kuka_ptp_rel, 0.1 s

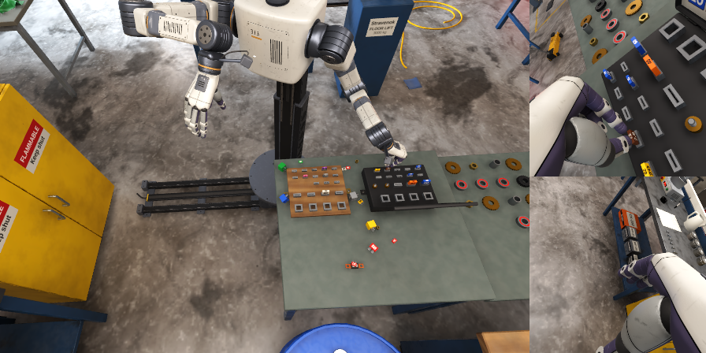R joints 113 18 -84 100 -103 94 -98, 521 19 1380, 0 0 -100, 100 0 0, 96, tips 15 -12 123, 21 106 124, 4 106 125, -13 107 122, -28 104 102. L joints -31 11 46 124 -8 -102 80, 139 569 976, 0 0 -100, 50 -87 0, 0, tips 15 -38 125, 16 -56 126, 6 -44 74, -10 -40 66, -22 -39 59. Torso joints 891. Base. Camera 943 439 2019, -43 -26 -86, -46 89 -4

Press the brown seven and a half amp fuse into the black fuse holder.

L: PTP_REL {A1 0.02, A2 -0.02, A3 -0.26, A4 -0.42, A5 -0.34, A6 0.30, A7 0.12}
L: GRIP(0.4)
